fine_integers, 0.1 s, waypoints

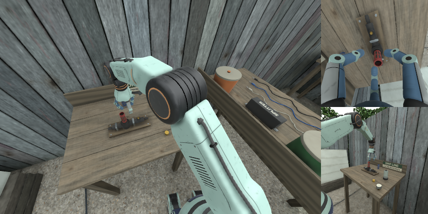R 506 348 190, 0 1 -100, -83 55 1, 53, tips 0 -36 147, 30 17 147, -29 17 146. Base. Camera 50 202 699, 65 -7 -76, -10 -99 0
50552,34788,18951,-14873,27617,170,5306,0,-3567,14652,2963,1704,14669,-2924,1684,14648,0,0,0

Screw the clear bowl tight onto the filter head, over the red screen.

52230,29731,19350,-16183,26876,173,6672,0,-4126,14647,3611,2041,14662,-3611,2081,14637,-52,-35,2
